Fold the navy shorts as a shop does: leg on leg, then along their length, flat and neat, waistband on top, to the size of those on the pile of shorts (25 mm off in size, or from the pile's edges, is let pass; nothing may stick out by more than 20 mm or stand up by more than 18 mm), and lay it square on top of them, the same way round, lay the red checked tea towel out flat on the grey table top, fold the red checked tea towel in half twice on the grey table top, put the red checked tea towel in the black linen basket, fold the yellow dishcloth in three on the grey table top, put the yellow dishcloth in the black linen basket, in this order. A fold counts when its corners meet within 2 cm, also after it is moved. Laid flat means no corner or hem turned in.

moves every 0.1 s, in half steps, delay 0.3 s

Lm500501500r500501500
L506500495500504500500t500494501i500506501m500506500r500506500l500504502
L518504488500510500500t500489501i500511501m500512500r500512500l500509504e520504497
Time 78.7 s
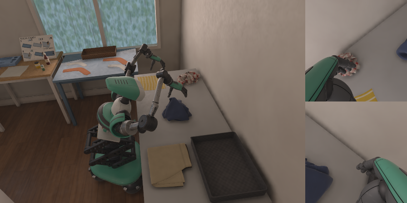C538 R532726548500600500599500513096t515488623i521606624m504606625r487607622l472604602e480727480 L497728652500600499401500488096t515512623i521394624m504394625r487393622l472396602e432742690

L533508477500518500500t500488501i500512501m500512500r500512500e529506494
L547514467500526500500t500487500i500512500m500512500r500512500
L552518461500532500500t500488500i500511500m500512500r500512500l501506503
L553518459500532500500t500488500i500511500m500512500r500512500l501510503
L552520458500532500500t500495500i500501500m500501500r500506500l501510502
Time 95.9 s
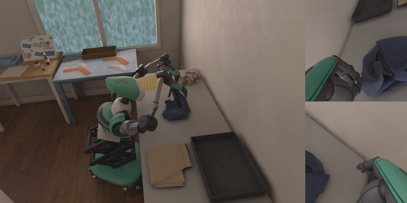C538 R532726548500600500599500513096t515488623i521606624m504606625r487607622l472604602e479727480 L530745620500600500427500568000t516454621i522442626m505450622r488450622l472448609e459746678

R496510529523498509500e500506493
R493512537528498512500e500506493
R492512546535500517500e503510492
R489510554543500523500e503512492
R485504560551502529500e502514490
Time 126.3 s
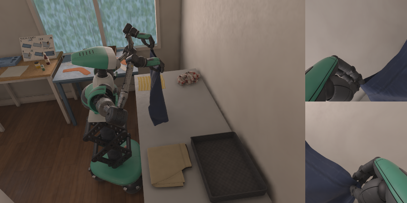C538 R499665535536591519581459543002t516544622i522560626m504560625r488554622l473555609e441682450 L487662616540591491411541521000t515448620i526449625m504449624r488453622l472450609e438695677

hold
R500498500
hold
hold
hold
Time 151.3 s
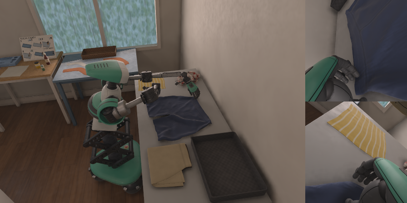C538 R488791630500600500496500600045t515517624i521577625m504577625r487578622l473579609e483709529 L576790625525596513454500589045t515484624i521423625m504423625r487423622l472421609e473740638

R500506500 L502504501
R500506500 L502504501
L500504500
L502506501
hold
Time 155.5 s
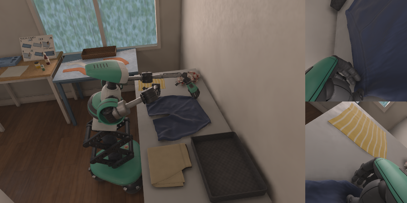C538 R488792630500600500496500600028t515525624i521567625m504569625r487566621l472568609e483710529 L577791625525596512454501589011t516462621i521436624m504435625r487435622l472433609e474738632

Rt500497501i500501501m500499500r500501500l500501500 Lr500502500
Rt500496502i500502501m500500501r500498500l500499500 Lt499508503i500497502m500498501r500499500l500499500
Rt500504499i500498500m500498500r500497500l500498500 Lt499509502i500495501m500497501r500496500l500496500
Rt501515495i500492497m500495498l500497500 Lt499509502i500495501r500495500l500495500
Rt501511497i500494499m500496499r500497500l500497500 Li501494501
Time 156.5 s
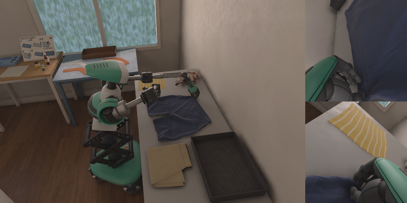C538 R488793630500600500496500600004t515541621i521558624m504561624r487560622l472562609e484710529 L577791625525596513454500589017t515470624i521439624m504436625r487435622l473433609e474738633

Rt501503500i500498500m500499500l500499500 Lt502484495i500505499m500504499
Rt502510496i500493498m500496499r500499500l500499500 Lt502481492i500509497m500506498r500501500
Rt502515494i499491497m500495499 Lt502484493i499509497m500506498r500502500l500502500
Rt503519492i499489496m500494498r500498500l500498500 Li499509497
Ri499488496m500494498 Lt502488494i499510496m500503499r500502500l500502500
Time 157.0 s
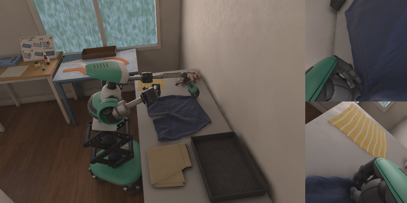C538 R488793630500600501496500600003t515541621i521558624m504560624r487558622l472560609e484710529 L577792625525596512454500589000t517453620i521442623m504440624r487440622l473438609e474738632

Rt503519491r500498500 Lt499514506i501497502m500497503r500501500l500500499
Rt503519492m501493498r500498500l501498500 Li501500502m500498503r500499500
Rt503517493r500498500 Lr500499500l500499500
Rt502515494i500490497m500494498 Lt500498500i500499500m500501500r500503500l500503501
R502500501t502514494r500498500l500499500 L502502501500500500500t501485495i500504498m500504498r500505500l500505501
Lt502479492i500507497m500506497
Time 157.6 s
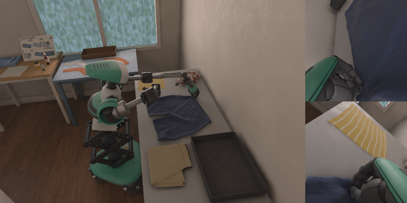C538 R488793630500600500496500600000t515543622i521557624m504559625r487555622l472557610e484710529 L577791625525596512454501589003t515461624i521443625m504442625r487442622l473440609e474738632

Rt502515494i499489496m501494498l500499500
L499500502t502489495m500503499
hold
R500502500m500493498r500499500l500499500
Rt503521490i499486494m500492496 L499494502494494501500t501496498i499503499m500498500r500496500l499496500e494512530
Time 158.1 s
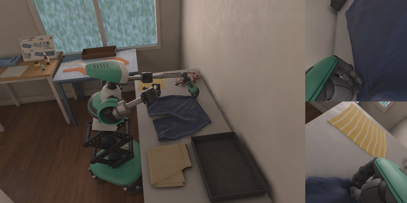C538 R488793630500600500496500600000t515542622i521557625m504558625r487553622l473555609e484710529 L577791625525596512454501589000t515451621i521443624m504446624r487447622l472445610e474738632

Rt503523489i499485494m500491496 L495486504489488502500t500513502i500492501m500493501r500488501l497487501
L492484511486484502500t501525503i500484501m500480502r500477500l499480500
L490490517484482501500t500529503i500486501m500483501r500483500l501481499
L492494514487486501500t500523501i500486500m500487500l502487499
Rr500499500 L496498509m500492500r500494500
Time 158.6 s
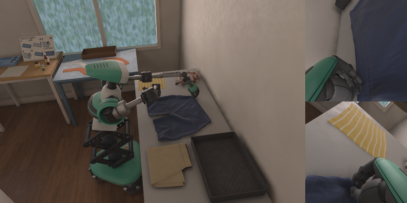C538 R488793630500600500496500600000t515542622i522557625m504558625r487553622l473554609e483709529 L576789626524597509449504586002t515457622i521439625m504441625r487439622l470436610e473740639

Ri498485494 L500498503t500505500m500495500l501497500
hold
hold
hold
L500502500
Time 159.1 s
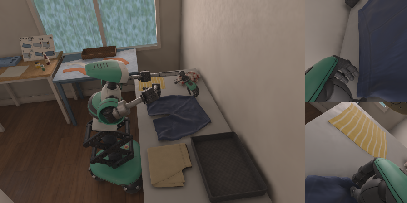C538 R488793630500600500496500600000t515542622i522557625m504558625r487552622l473554609e483710529 L575788628523597504442510581047t515485624i521422625m504422625r487422622l472419609e470744648

L500504500
L500504500
L500504500
L500504500
L500506500
hold
L500504500
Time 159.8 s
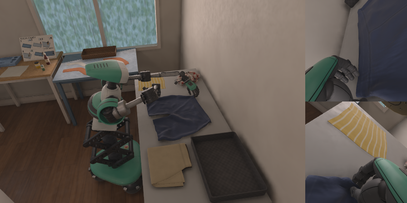C538 R488793630500600500496500600000t515542622i521557625m504558625r487552622l473554609e483710529 L575789628523597504442510581048t515485624i521422625m504422625r487421622l473419609e470744647

hold
hold
hold
L498500499
L496504499
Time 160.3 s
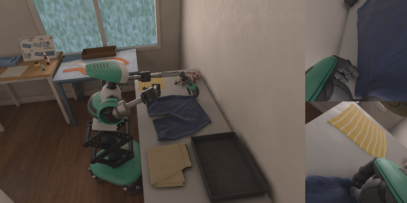C538 R488793630500600500496500600000t515542622i521557625m504558625r487552622l473554609e483710529 L575790628523597504442510581048t515485624i521422625m504422625r487421622l473419609e470744647

L494506501
L497508500
L500506500
L503508500
L502510501t500499500
hold
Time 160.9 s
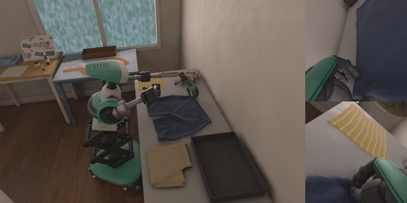C538 R488792630500600500496500600000t515542622i521557625m504558625r487552622l473554609e483710529 L574791628523597504442510581048t515485624i521422625m504422625r487421622l473419609e469745648

hold
L502508501
hold
Lt501498500
Lt500496500i500503500m500503500r500503500l500503500
L502510501t501494500m500502500r500506500l500506500
Lt501484498i499507499m500504499
L502508501t502474494i499512498m500506498r500504499l500504500
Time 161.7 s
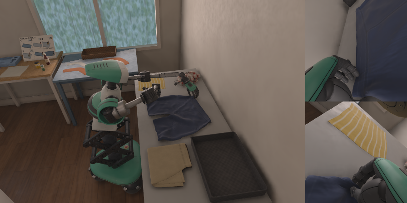C538 R488792630500600500496500600000t515542622i521557625m504558625r487552622l473554609e484710529 L574791628522597505442509581048t515485624i521422625m504422625r487422622l473420609e469745648

Lt503470492i499515497m500509498r500503499l500503500
Lt503481494i500512498m500508499r500505500l500505500
L500504500498500499500t501496500i500506499r500506500l500506500
L500506503t499507504i500501501m500503501r500507500l500507500
L500506503t499509504r500506500l500506500
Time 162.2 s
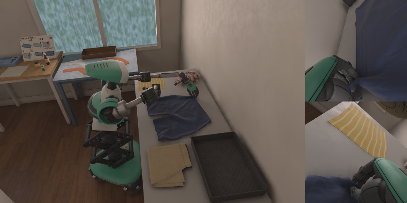C538 R488792630500600500496500600000t515542622i521557625m504558625r487552622l473554609e484710529 L575792628523597504442510581009t516458618i520435623m504431623r487429621l473427609e469745647

L502508501t499509503i500499501r500504500
Lt499506502i501499501r500503500l500503500
Lt499505502i501498502m500500501
L500510503t500505502
Lt500506501i500495501m500498500r500497500l500497500
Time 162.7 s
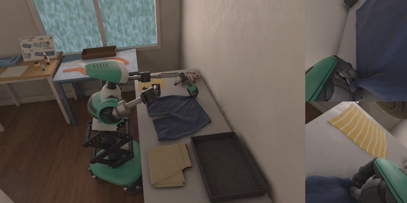C538 R488792630500600500496500600000t515542622i521557625m504558625r487552622l473554609e484710529 L575792628523597503443511581012t516464622i520438623m504435624r487438621l472435609e469746647

Lt500509502i500492501m500496500r500493500l500493500
Lt500511502i500491501m500495500r500491500l500492500
Lt500512502l500494500
Lt500513502i500494501
L499510504t500514502
Lt501514502
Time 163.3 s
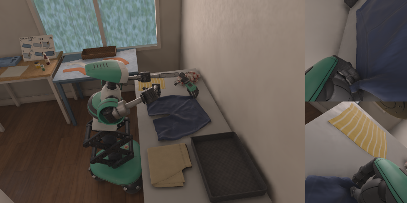C538 R488792630500600500496500600000t515542622i521557625m504558625r487552622l473554609e484710529 L575792628524597503443511581022t515468623i521432625m504430625r487430621l472429610e469745647

Lt501506501i500499500r500503500l500502500
Lt501496500i500504499m500501500r500506500l500505500
Lt502487497i500509498m500504499r500505500
Lt503479494i500513497m500506498
Lt504476492i500513497m500507498
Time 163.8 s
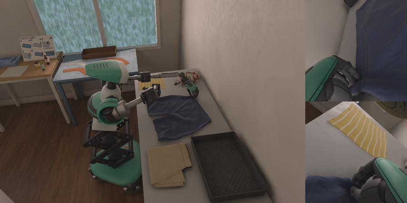C538 R488792630500600500496500600000t515542622i521557625m504558625r487552622l473554609e484710529 L575791628523597504443511581028t514473623i521429625m504430625r487432622l472430610e469745647

Lm500505499r500502500l500502500
Lt501490496i500509498m500505499r500503500l500503500
L499510502t501490496i500510497m500504499r500504500l500504500
Lt501489496i500511497m500505499l500504500
Lt501488495r500503500
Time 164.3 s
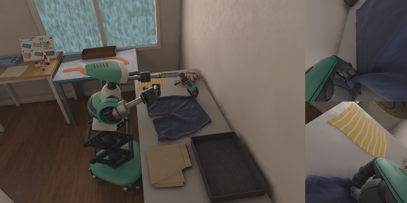C538 R488792630500600500496500600000t515542622i521557625m504558625r487552622l473554609e484710529 L575792628523597504442511581001t517453618i521438623m504437623r487436621l472434610e469746647

Li499512497m501505499l500502500
Lt501487494i499513496m501506498r500502500l500502500
Lr500502500
Li500514495
hold
Lm500506498
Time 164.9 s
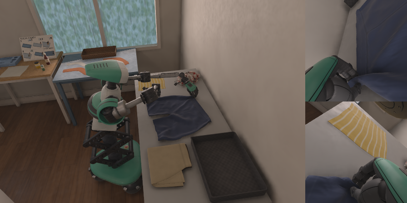C538 R488792630500600500496500600000t515542622i521557625m504558625r487552622l473554609e484710529 L575792628524597503443511581000t516453619i520439624m504439624r487442621l472440610e469746647

Ll501501500
Lt502486493
Lr500501500
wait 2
R502494501 L499504502
R502486501 L497496500
R500476503 L498484499
R500468503 L498472496t501485493m500506498
R498462503 L496466492t500492497i499511497m500504499
R498462506 L497468490t499500501i499507499m500502500l500501500
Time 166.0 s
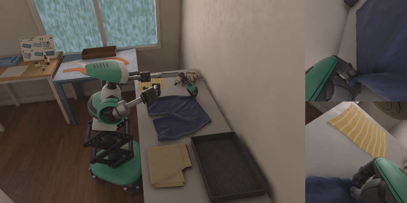C538 R488791630500600500496500600000t515542622i521557625m504558625r487552622l473554609e483708529 L575791628523597504442511581000t517453620i521439624m504440624r487443621l473441610e469745649

R498464506 L499472484r500501500
R499466509 L500476483t500498500i500507498m500503499l500502500
R500472507 L500482483t500496499i500507498r500502500
R498480506 L500488486
R498488503 L500494493t500495498
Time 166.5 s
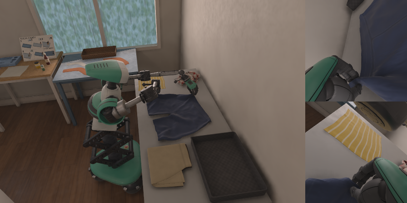C538 R488781632500600500496500600000t515542622i521557625m504558625r487552622l473554609e482705528 L574783625523597504443510581001t516456621i520440625m504440625r487443621l473442610e469743650

Lm500503499
hold
hold
hold
hold
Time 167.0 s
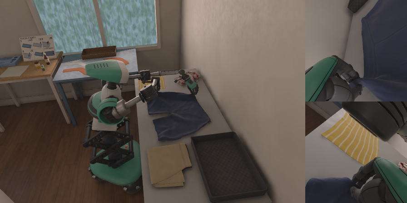C538 R488778633500600500496500600000t515542622i521557625m504558625r487552622l473554609e482704529 L575781623523597504443510581000t516456622i521441625m504442625r487445621l473443610e469742649

R500502500
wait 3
B500503500
B500512500
B500527500
B500539501
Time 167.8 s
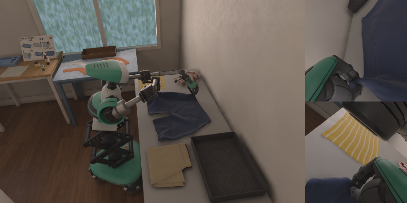C538 R488778633500600500496500600000t515542622i521557625m504558625r487552622l473554609e482704529 L575781623523597504443510581000t516456622i521441625m504442625r487445621l473443610e469742649

B500544501
B500541501
B500531501
B500515500
hold
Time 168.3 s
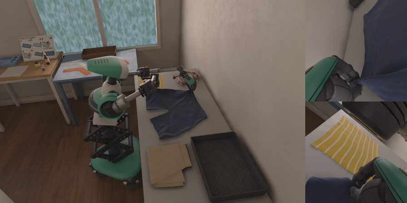C538 R486778650500600500496500600000t515542622i521557625m504558625r487552622l473554609e480704543 L572781641523597504442511581000t516456622i521441625m504441625r487445621l473443610e467742664

hold
R499498494
hold
hold
hold
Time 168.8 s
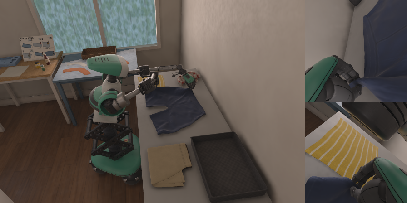C538 R485778655500600500496500600000t515542622i521557625m504558625r487552622l473554609e479704551 L572781645523597504442510581000t516456622i521441625m504441625r487445621l473443610e466742671

hold
hold
hold
hold
R501488491 L500494497
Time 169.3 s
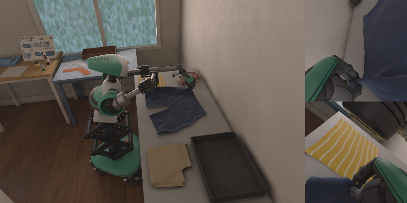C538 R485778655500600500496500600000t515542622i521557625m504558625r487552622l473554609e479704552 L571781646523597504442510581000t516456622i521441625m504441625r487445621l473443610e466742672

R502472480500498500500 L499488494501500498500
R504458466 L501482491
R506450457500498500500 L501480488501500498500
R507448451499496502500 L502480487502500497500
R508452447499496502500 L502480487
R510456444500496500500 L503482485502500497500
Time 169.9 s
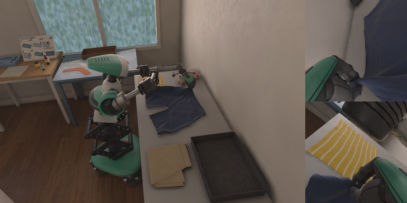C538 R486773652500600500495500600000t515542622i521557625m504558625r487552622l473554609e479702547 L572779646524597504442510581000t516456622i521441625m504441625r487445621l473443610e466742672

R511462439500496500500 L503482482
R512468435499494502500 L503486485502500497500
R513472433499494502500t503523489 L503486485502500497500
R515474434499494502500 L503488485502500497500
R515476434500494500500 L503488485
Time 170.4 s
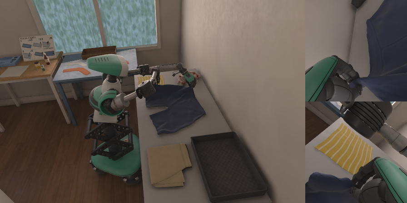C538 R489761637500600501492500600000t515542622i521557625m504558625r487552622l473554609e478699531 L573774642526596506443510581000t516456622i521441625m504441625r487445621l473443610e467740671

R516482433500494500500l500499500 L503490485504498498500
R516486433499494502500 L503492485
R512492445 L502494487
R508494461499496502500 L502496494501500498500
R504498481 L501498498
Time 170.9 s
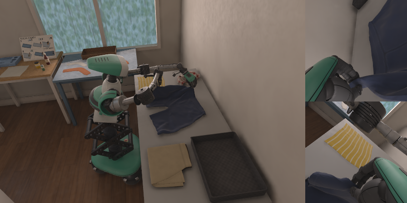C538 R493755619500600501487499599000t515543622i521557625m504558625r487552622l473554609e476701515 L574771638528596509442509581000t516456622i521441625m504441625r487445621l473443610e467739670

hold
R500500500498500499500
hold
hold
B500495500
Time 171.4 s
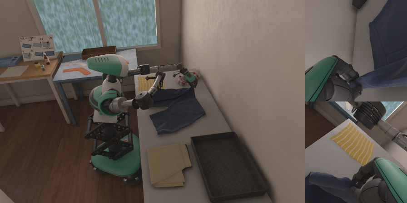C538 R495754610499600500484500599000t515543622i521557625m504558625r487552622l473553609e475703508 L574771636529595510442509581000t516456622i521441625m504441625r487445621l473443610e468738668

B500485500
B500471500
B500458499
B500448499
B500442499
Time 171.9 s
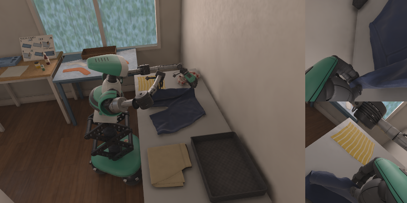C538 R495754609500600499484501599000t515543622i521557625m504558625r487552622l473553609e475703505 L574771635529595509442509581000t516456622i521441625m504441625r487445621l473443610e468738666

B500440499
B500442499
B500448499
B500457500
B500468500
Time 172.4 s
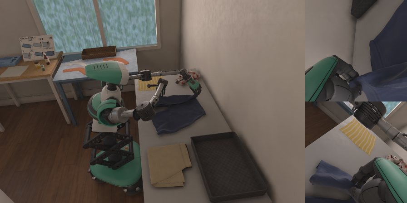C538 R499754580500600500484500599000t515543622i521557625m504558625r487552622l473553609e478703478 L578771606529595510443509581000t516456622i521441625m504441625r487445621l473443610e472738639

B500480500
hold
hold
R498498506
hold
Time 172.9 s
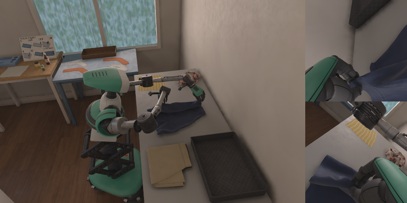C538 R502754559500600500484500599000t515543622i521557625m504558625r487552622l473553609e481703457 L581771584529595510443509581000t516456622i521441625m504441625r487445621l473443610e475738617

hold
hold
hold
hold
hold
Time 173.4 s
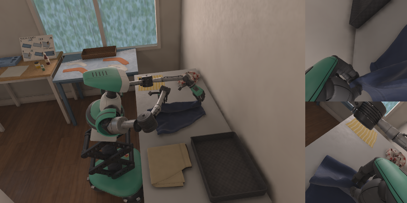C538 R502754560500600500484500599000t515543622i521557625m504558625r487552622l473553609e481703457 L581771585529595510443509581000t516456622i521441625m504441625r487445621l473443610e475738618

hold
hold
hold
hold
hold
hold
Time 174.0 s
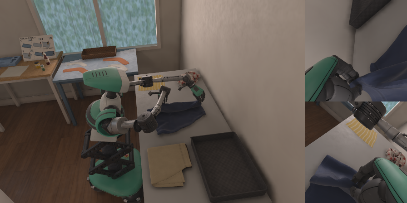C538 R502754560500600500484500599000t515543622i521557625m504558625r487552622l473553609e481703457 L581771585529595510443509581000t516456622i521441625m504441625r487445621l473443610e475738618

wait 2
R502502490 L501502496
R507508476500498500500 L503504492501500498500
R512514462500496500500 L504508488502500497500
R516520453500496500500 L503510485504500498500
R517524451500494500500 L504512483504502498500
R517528451500494500500 L506514485503502495500
R516530453500494500500 L506516487503500495500
